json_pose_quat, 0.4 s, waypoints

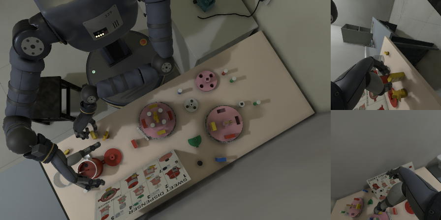R 518 -247 411, 30 79 -54, 87 -45 -18, 96, tips 15 -12 123, 21 106 124, 4 106 125, -13 107 122, -28 104 102. L 357 -298 69, 61 -4 -79, 7 100 0, 27, tips 15 -26 124, 24 -67 125, 6 -69 125, -10 -41 66, -21 -39 59. Camera 571 -38 1201, -11 7 -99, 53 85 0
{"right": {"position": [0.518, -0.247, 0.411], "rotation": [0.313, -0.771, -0.419, -0.364], "gripper": 0.096, "thumb": [0.015, -0.012, 0.123], "index": [0.021, 0.106, 0.124], "middle": [0.004, 0.106, 0.125], "ring": [-0.013, 0.107, 0.122], "little": [-0.028, 0.104, 0.102]}, "left": {"position": [0.357, -0.298, 0.069], "rotation": [0.322, 0.034, 0.946, -0.011], "gripper": 0.027, "thumb": [0.015, -0.026, 0.124], "index": [0.024, -0.067, 0.125], "middle": [0.006, -0.069, 0.125], "ring": [-0.010, -0.041, 0.066], "little": [-0.021, -0.039, 0.059]}}

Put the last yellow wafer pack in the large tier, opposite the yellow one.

{"left": {"position": [0.363, -0.299, 0.047], "rotation": [0.319, 0.036, 0.947, -0.011], "gripper": 0.008, "thumb": [0.015, -0.037, 0.124], "index": [0.024, -0.060, 0.126], "middle": [0.006, -0.057, 0.125], "ring": [-0.010, -0.041, 0.065]}}
